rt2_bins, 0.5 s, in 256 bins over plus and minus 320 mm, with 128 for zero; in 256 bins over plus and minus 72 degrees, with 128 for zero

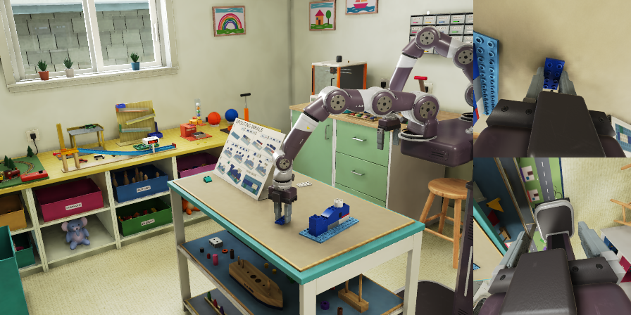R 349 -21 165, 0 0 -100, 0 -100 0, 94. L 269 645 32, 0 0 -100, 94 34 0, 31. Base. Camera -860 1507 731, 82 -49 -31, -53 -85 -5

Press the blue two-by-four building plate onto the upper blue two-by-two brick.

0 128 128 128 128 128 128 0 99 122 153 128 128 117 254 128 128 128
